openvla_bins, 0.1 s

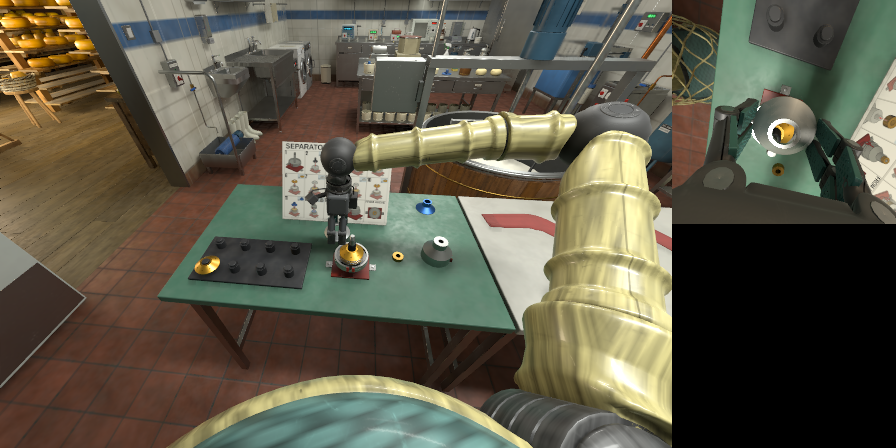R 6 17 706, -1 73 68, 9 -68 73, 73. Head -16 42. Camera 652, 0 -74 -68

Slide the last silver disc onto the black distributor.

137 131 129 128 128 128 150 128 128
